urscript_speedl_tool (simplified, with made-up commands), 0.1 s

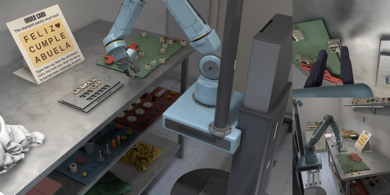R -91 853 1519, 25 91 33, -53 41 -74, 27. Base. Camera 1739, -1 55 84, 100 1 0

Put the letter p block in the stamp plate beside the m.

speedl(in_tool([0.001, -0.008, 0.044, 0.00, 0.04, -0.02]), a=5)
rq_move(159)
set_base([0.000, 0.000, 0.00])
